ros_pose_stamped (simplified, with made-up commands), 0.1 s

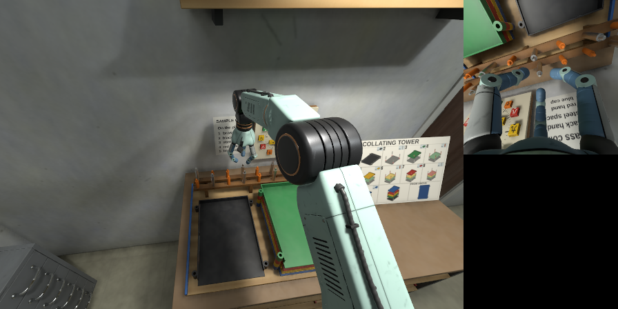R 605 82 215, 0 1 -100, 74 67 0, 39, tips 0 -30 146, 23 13 146, -23 13 146. Base. Head -8 40. Camera 58 199 710, 75 -10 -65, -13 -99 0
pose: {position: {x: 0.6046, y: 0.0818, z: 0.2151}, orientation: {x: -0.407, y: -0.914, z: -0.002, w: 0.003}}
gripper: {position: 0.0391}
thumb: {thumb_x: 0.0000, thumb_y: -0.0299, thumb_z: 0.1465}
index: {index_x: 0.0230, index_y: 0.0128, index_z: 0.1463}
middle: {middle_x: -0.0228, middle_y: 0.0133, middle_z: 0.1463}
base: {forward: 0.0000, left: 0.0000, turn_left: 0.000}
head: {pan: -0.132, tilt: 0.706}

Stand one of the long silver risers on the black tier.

pose: {position: {x: 0.6202, y: 0.0767, z: 0.1991}, orientation: {x: -0.427, y: -0.904, z: -0.003, w: -0.001}}
gripper: {position: 0.0399}
thumb: {thumb_x: 0.0000, thumb_y: -0.0287, thumb_z: 0.1469}
index: {index_x: 0.0244, index_y: 0.0142, index_z: 0.1470}
middle: {middle_x: -0.0242, middle_y: 0.0137, middle_z: 0.1470}
base: {forward: -0.0001, left: 0.0002, turn_left: 0.000}
